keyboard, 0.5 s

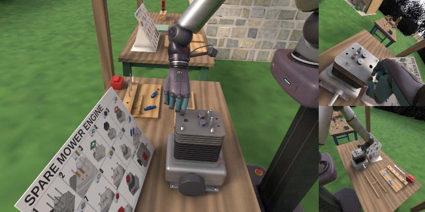R 79 412 541, 0 100 0, -5 0 -100, 6, tips 17 32 106, 18 62 108, 6 43 74, -10 40 66, -21 39 60. Base. Camera 628, 1 59 81, 100 -3 0

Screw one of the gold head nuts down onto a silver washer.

> w1 x2 thumb 0 2 0 index 0 -2 0
